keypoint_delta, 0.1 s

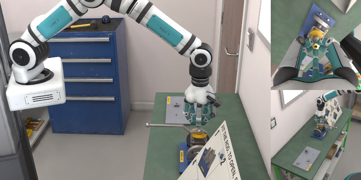R 198 616 978, 0 100 0, -88 0 48, 16, tips 0 -17 146, 17 -5 146, 10 13 146, -9 12 145, -16 -5 146. Camera 1640, -2 44 90, 100 5 0

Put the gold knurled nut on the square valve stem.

R501513497488500507514500493t500522486i469505478m481478480r519480481l530505478
